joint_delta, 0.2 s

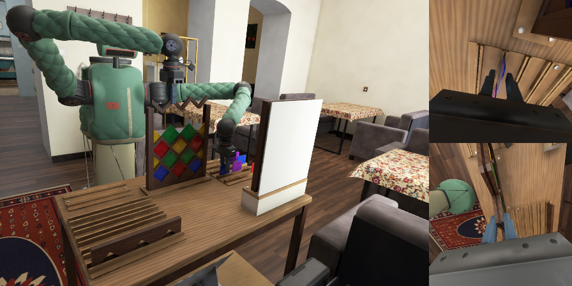R joints 126 18 -106 94 -55 82 151, 716 98 386, -1 4 -100, 99 15 0, 15. L joints 106 60 -117 110 -90 79 147, 721 384 51, -1 9 -100, -99 -15 0, 24. Torso joints 523. Base. Camera 1700 -283 554, -81 50 -31, 50 86 8

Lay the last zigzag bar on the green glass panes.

R498500499502498497501485 B500500500
